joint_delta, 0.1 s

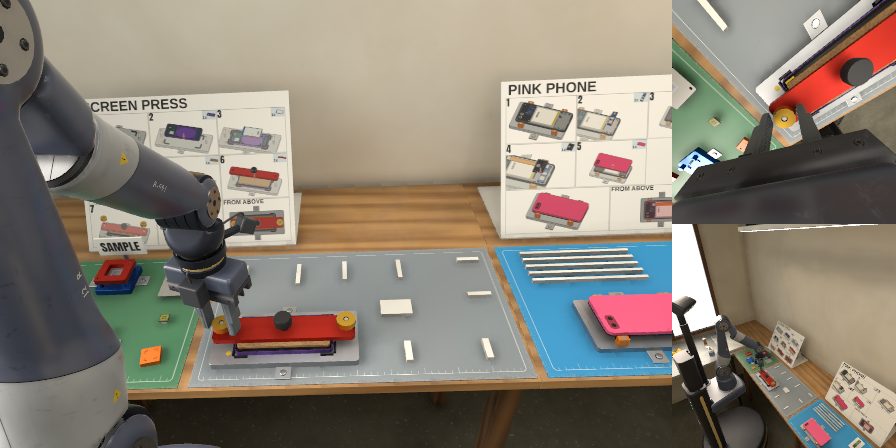R joints 21 16 119 -1 45 11, 325 -105 49, -1 0 -100, -53 -85 1, 36. Torso joints 422. Base. Camera -196 -207 596, 79 -13 -60, -20 -98 -4

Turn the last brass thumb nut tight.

R503499502502497221500 B500500500
